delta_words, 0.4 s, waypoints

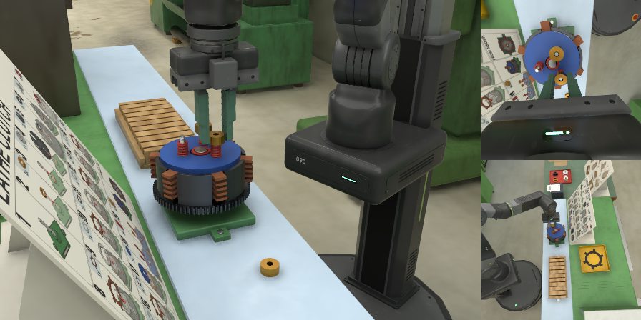R -34 288 691, 0 100 0, 93 0 37, 24. Base. Camera 429, 0 43 90, 100 0 0

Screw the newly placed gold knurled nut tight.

R right 1 near 1 cw 37 open 15 B500500500
